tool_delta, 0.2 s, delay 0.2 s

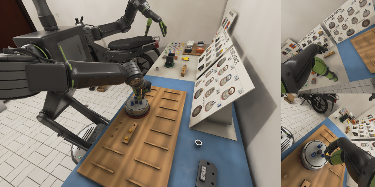R -29 400 494, 2 100 0, 27 0 96, 3, tips 12 39 123, 23 56 125, 5 59 125, -10 43 56, -22 42 51. L 79 188 864, 0 100 0, -97 0 24, 96, tips 15 12 123, 21 -106 124, 4 -106 125, -13 -107 122, -28 -104 102. Base. Camera 505, -4 60 80, 100 7 0

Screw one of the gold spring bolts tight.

R500499501500500500501t503497499i500504500m501502498r500499504l500499505 L500500500500500500500 B500500500
